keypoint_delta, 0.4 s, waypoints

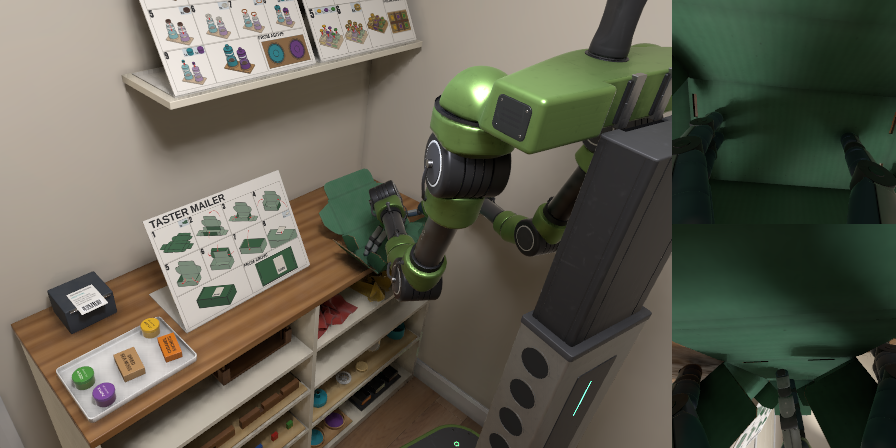R 311 982 1395, -55 71 -44, 66 5 -75, 126, tips 0 -94 134, 12 90 137, -12 96 133. L 220 967 1320, -9 99 9, 75 1 67, 126, tips 0 73 146, 12 -73 146, -12 -74 146. Base. Camera 1845, 4 56 83, 100 -6 0

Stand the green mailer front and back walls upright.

R493495496504504495504494495t500522510i500484507m500479511 L501512499488500490508499507t500498501i500500500m500521506 B500500500
